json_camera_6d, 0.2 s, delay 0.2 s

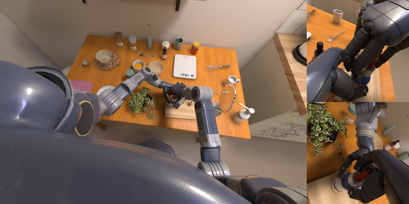R 122 -25 735, 1 41 91, -55 -76 34, 42, tips 15 18 124, 24 75 125, 6 75 125, -10 40 66, -21 39 59. L 123 -12 776, 31 93 20, -93 35 -15, 38, tips 16 -18 124, 24 -71 126, 6 -72 125, -10 -43 56, -22 -42 51. Base. Head 22 66. Camera 782, 0 -41 -91
{"right": {"position": [0.122, -0.025, 0.735], "rotation": [-0.834, 0.505, -0.221, -0.552, -0.760, 0.343], "gripper": 0.042, "thumb": [0.015, 0.018, 0.124], "index": [0.024, 0.075, 0.125], "middle": [0.006, 0.075, 0.125], "ring": [-0.010, 0.040, 0.066], "little": [-0.021, 0.039, 0.059]}, "left": {"position": [0.123, -0.012, 0.776], "rotation": [0.210, 0.139, -0.968, -0.926, 0.345, -0.151], "gripper": 0.038, "thumb": [0.016, -0.018, 0.124], "index": [0.024, -0.071, 0.126], "middle": [0.006, -0.072, 0.125], "ring": [-0.010, -0.043, 0.056], "little": [-0.022, -0.042, 0.051]}, "base": [0.000, 0.000, 0.000], "head": [0.387, 1.150]}

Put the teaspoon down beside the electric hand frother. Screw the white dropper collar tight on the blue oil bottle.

{"right": {"position": [0.122, -0.025, 0.735], "rotation": [-0.246, 0.886, -0.394, -0.969, -0.223, 0.105], "gripper": 0.042, "thumb": [0.015, 0.018, 0.124], "index": [0.024, 0.075, 0.125], "middle": [0.006, 0.076, 0.125], "ring": [-0.010, 0.040, 0.066], "little": [-0.021, 0.039, 0.060]}, "left": {"position": [0.123, -0.012, 0.776], "rotation": [0.210, 0.139, -0.968, -0.926, 0.345, -0.151], "gripper": 0.024, "thumb": [0.016, -0.034, 0.121], "index": [0.023, -0.063, 0.123], "middle": [0.006, -0.062, 0.122], "ring": [-0.011, -0.042, 0.056], "little": [-0.022, -0.042, 0.051]}, "base": [0.000, 0.000, 0.000], "head": [0.386, 1.149]}
